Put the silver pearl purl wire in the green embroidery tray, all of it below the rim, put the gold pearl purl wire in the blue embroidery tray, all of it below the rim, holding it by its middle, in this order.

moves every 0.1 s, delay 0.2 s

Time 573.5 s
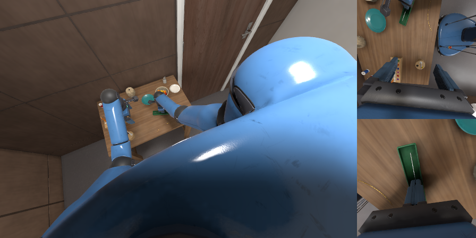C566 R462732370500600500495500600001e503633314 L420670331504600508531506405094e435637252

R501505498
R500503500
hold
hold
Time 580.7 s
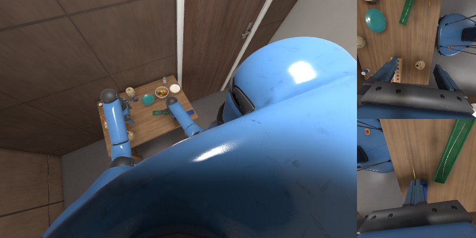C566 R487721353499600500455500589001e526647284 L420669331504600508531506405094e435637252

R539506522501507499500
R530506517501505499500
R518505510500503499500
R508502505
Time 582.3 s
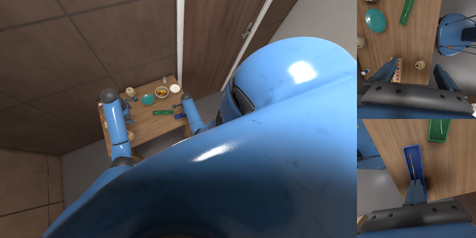C566 R509727364500600501467499594001e528646289 L420669331504600508531506405094e435637253

R499511503
R500512501
R500508500
hold
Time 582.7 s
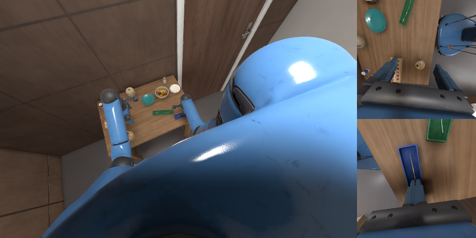C566 R509733365500600500466500594001e527645293 L420670331504600508531506405094e435637252

hold
hold
R500500500500500500506
hold
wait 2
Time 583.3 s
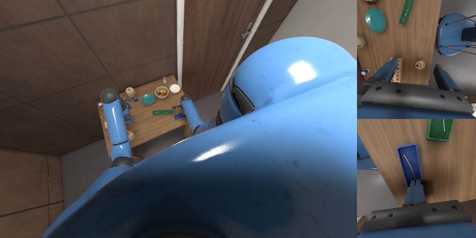C566 R509734365500600500466500594001e527645293 L420670331504600508531506405094e435637252

R500499499
hold
hold
hold
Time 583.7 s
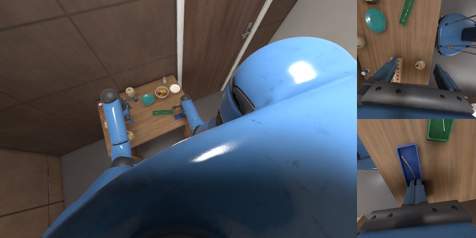C566 R509734365500600500466500594004e527645293 L420670331504600508531506405094e435637252

R500491500
R500481501501500500500
R500472502506500502500
R499465502511500503540
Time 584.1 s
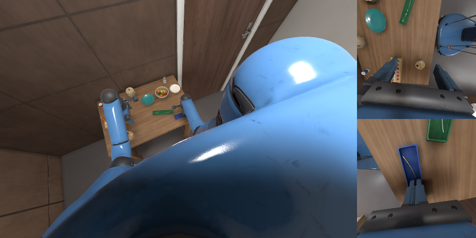C566 R508731365500600501466499594004e528646292 L420670331504600508531506405094e435637252

R499462503514500503540
R499464504514500504540
R499467505514500504540
R499471506514500504540
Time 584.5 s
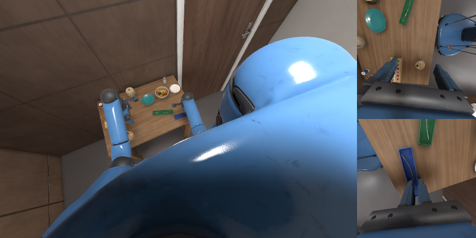C566 R508716367496598517467482593021e530647281 L420670331504600508531506405094e435637252

R498475507514500504540
R498480507514500503537
R498486507515500503500
R498490506514500504500
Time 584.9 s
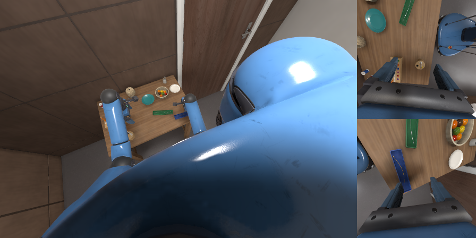C566 R507703369490592538468461587079e533648271 L420670331504600508531506405094e435637252

R499494503508500502500
R500498501
hold
hold
